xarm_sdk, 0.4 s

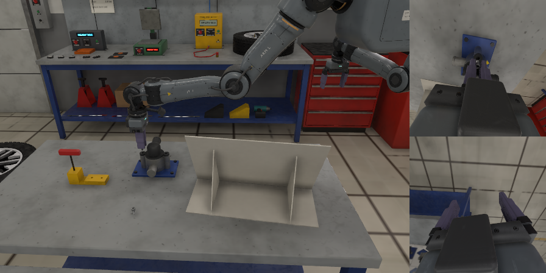R 527 -170 1056, 9 1 -100, 0 -100 -1, 94. L 247 770 977, 0 0 -100, 97 -24 0, 12. Base. Camera -823 692 1554, 87 -14 -47, -17 -99 -2
right.set_servo_cartesian([526.8, -170.0, 1055.5, -179.2, -5.3, 0.0])
right.set_gripper_position(850)
left.set_servo_cartesian([246.5, 770.0, 977.2, -180.0, -0.1, 76.1])
left.set_gripper_position(110)
base.move(0.0, 0.0, 0.0)

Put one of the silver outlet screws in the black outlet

left.set_servo_cartesian([246.5, 769.9, 970.2, -180.0, -0.1, 76.6])
left.set_gripper_position(0)
